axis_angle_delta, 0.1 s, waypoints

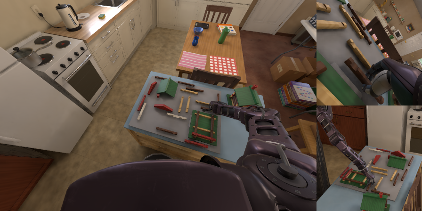R 489 -433 855, -6 -20 -98, 96 -29 0, 13, tips 13 26 104, 20 52 105, 6 52 105, -8 34 52, -17 33 47. Base. Head -2 60. Camera 118 -6 1586, 50 -2 -86, -4 -100 0

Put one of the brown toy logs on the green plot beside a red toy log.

position: -1.1 0.8 2.6; rotation: 0.90 0.10 -0.42 0.7; gripper: 0.0; thumb: 0.1 1.1 -0.4; index: -0.1 -0.6 -0.2; middle: 0.0 -0.6 -0.2; ring: 0.0 0.0 -0.1; little: 0.0 0.0 -0.1
base: 0.0 0.0 0.0
